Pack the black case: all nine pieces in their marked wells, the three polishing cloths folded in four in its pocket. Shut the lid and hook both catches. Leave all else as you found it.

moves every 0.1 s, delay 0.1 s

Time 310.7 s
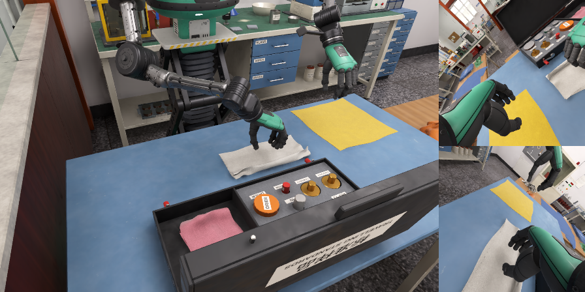C537 R535626419503600501591497541038t514521624i521573625m504573625r487574622l472576609e441576449 L588601454501600499462501593040t514480624i521425626m504426625r488426622l472424609e600540559

R500506501
R500505500
R500503500
hold
hold
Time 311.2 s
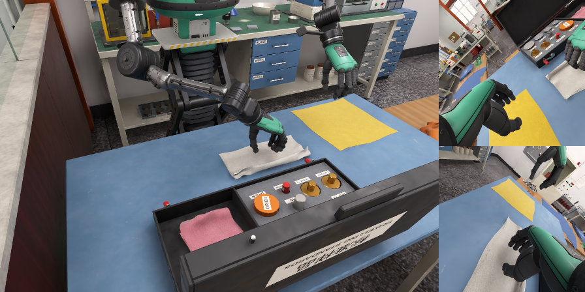C537 R535628419503600501591497541038t514521624i521573625m504573625r487574622l472576609e442577450 L588601454501600499462501593040t514480624i521425626m504426625r488426622l472424609e600540559

R500500500
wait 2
R500501500
R501504499
R501506499
R501506499
R500506499
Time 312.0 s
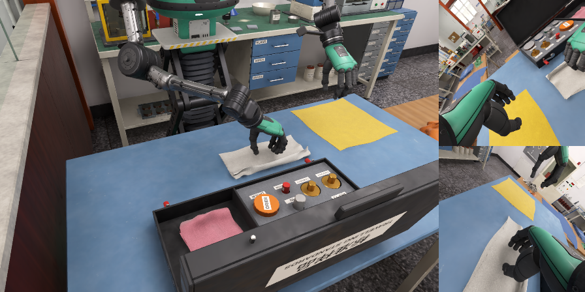C537 R535630419503600501591497541038t514521624i521573625m504573625r487574622l472576609e443577450 L588601454501600499462501593040t514480624i522425626m504426625r488426622l472424609e600540559

R500505499
hold
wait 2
R499501500
R499503500
R500504500
